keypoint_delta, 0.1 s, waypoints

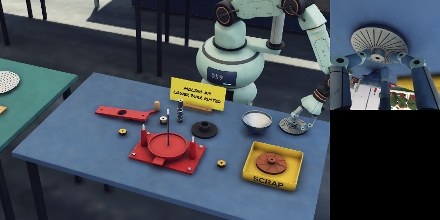R 561 1233 1677, -50 86 -2, -12 -9 -99, 40, tips 0 -40 146, 18 10 146, -19 11 146. Base. Camera 2047, 0 57 82, 100 0 0

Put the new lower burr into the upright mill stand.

R499502496500498504500502514i496498500m504497500 B500500500
